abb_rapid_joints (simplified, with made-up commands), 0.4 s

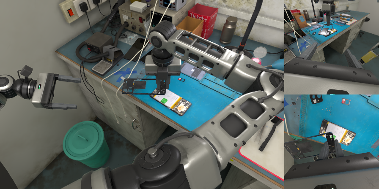R joints 54 84 -47 113 89 -98 -120, 358 -403 853, 0 0 -100, -54 -84 0, 20. L joints 73 15 -77 67 139 -65 89, 455 -110 890, -36 -87 -33, -87 44 -21, 90. Torso joints 283. Camera -7 -188 1353, 58 -20 -79, -44 -89 -9
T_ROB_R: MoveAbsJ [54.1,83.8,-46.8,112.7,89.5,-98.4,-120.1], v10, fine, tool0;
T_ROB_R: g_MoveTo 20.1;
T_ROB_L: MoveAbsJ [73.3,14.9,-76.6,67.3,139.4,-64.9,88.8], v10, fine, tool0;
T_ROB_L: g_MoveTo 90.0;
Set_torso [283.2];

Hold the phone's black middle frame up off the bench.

T_ROB_R: MoveAbsJ [66.7,65.1,-52.5,107.1,85.2,-108.2,-126.6], v300, fine, tool0;
T_ROB_R: g_MoveTo 15.4;
T_ROB_L: MoveAbsJ [59.8,15.5,-67.9,70.0,140.0,-56.6,91.3], v150, fine, tool0;
Set_torso [285.3];
